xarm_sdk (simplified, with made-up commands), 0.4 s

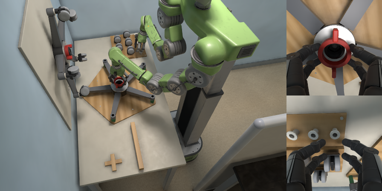R 174 -523 48, 24 -2 -97, 8 100 0, 34, tips 19 -25 147, 18 25 146, -18 25 146, -18 -25 146. L 397 -212 89, 0 0 -100, -86 51 0, 57, tips 19 37 146, 18 -36 146, -18 -35 146, -18 37 146. Base. Camera 499 719 1259, -16 -54 -82, -96 28 1
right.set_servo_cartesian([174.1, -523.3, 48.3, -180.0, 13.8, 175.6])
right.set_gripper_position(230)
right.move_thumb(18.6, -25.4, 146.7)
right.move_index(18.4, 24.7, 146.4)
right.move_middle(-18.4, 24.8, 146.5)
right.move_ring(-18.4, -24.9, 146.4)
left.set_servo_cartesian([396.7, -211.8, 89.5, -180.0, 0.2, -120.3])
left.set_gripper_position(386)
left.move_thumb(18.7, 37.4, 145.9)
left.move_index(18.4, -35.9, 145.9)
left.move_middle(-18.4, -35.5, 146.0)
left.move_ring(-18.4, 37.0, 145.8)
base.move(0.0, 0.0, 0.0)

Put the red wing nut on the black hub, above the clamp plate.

right.set_servo_cartesian([174.0, -523.5, 48.1, -179.9, 13.8, 175.6])
right.set_gripper_position(231)
right.move_index(18.4, 25.1, 146.5)
right.move_middle(-18.4, 25.2, 146.5)
right.move_ring(-18.4, -24.6, 146.7)
left.set_servo_cartesian([397.2, -210.8, 79.5, -179.9, -0.3, -120.3])
left.set_gripper_position(284)
left.move_thumb(18.1, -3.8, 129.1)
left.move_index(18.4, 23.1, 112.9)
left.move_middle(-18.4, 23.5, 113.0)
left.move_ring(-18.4, -22.1, 113.7)
base.move(0.0, -0.1, 0.0)
